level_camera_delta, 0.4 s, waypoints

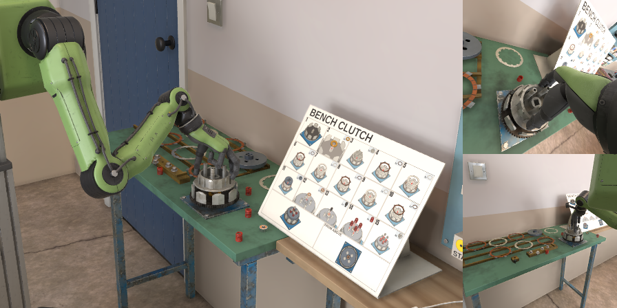R -40 750 1619, -2 100 -1, 99 1 -14, 82, tips 15 -2 125, 23 93 127, 6 97 125, -10 43 56. Base. Camera 844, 0 40 92, 100 -1 0

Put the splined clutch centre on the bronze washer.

R498510500500497500486t501534500i499486501m500479498r500500500
